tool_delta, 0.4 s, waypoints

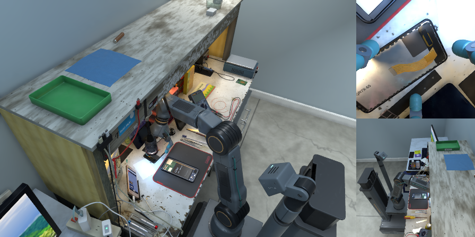R -71 902 745, -18 95 -25, -98 -16 11, 95, tips 0 -55 147, 48 28 147, -48 28 147. Camera 1689, 3 68 73, 100 -4 0

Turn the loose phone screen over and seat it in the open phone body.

R502501501500500500501t500500500i500500500m500500500
